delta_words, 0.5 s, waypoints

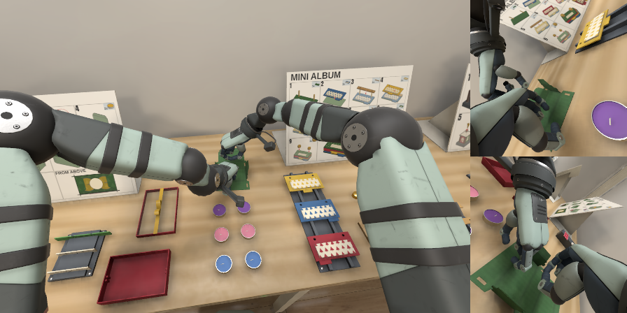R -11 467 435, -3 100 0, -100 -3 -2, 0, tips 14 33 90, 16 42 92, 5 37 58, -8 34 51. L -13 506 365, 5 99 11, -37 12 -92, 16, tips 14 -19 91, 14 -60 92, 5 -37 63, -9 -34 55. Base. Head 0 46. Camera 524, 0 72 69, 100 0 0

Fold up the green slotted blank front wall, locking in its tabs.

R right 28 down 1 near 16 cw 2t500502499i500497499m500500500r500500500 L right 26 near 16 cw 2 open 1t500500500i500500499m500500500r501500500 B514508516
